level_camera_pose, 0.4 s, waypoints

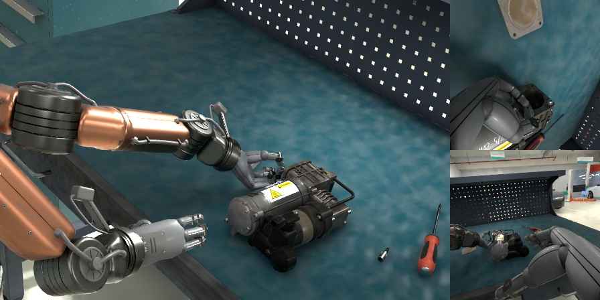R -23 697 866, 2 51 86, 98 -18 8, 81, tips 13 -10 103, 18 89 104, 3 90 105, -11 90 102. L 191 800 1197, 99 -8 10, -7 -98 -16, 1, tips 14 -28 90, 15 -48 92, 5 -37 59, -8 -34 53. Camera 874, 5 54 84, 100 -9 0
R494674466502551586598482508081t500500500i500500500m500500500r500500500 L548700549599492510493402484001t500500500i500500500m500500500r500500500

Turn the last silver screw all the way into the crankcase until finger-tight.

L548700549599492510493402484011t500506501i499492500m500500501r500500502
